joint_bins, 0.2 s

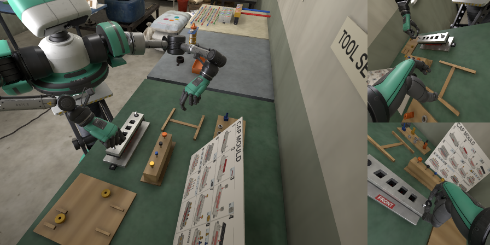R joints 119 41 -111 125 69 -48 52, 427 -2 99, 1 0 -100, 73 68 1, 8, tips 18 30 107, 18 62 108, 7 45 65, -10 42 57, -22 41 52. L joints 60 77 -40 92 118 -94 -74, 436 366 135, -1 0 -100, 0 100 0, 63, tips 15 -8 125, 23 -85 126, 6 -86 126, -10 -40 66, -21 -39 59. Torso joints 231. Base. Camera 968 -104 702, -56 46 -70, 60 80 4

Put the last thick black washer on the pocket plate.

126 127 127 127 125 129 129 0 128 128 128 128 128 128 128 128 128 128 128 128 128 128 128 128 128 128 128 128 128 128 166 128 128 128 128 128 128 128 128 128 128 128 128 128 128 128 128 128 128 128
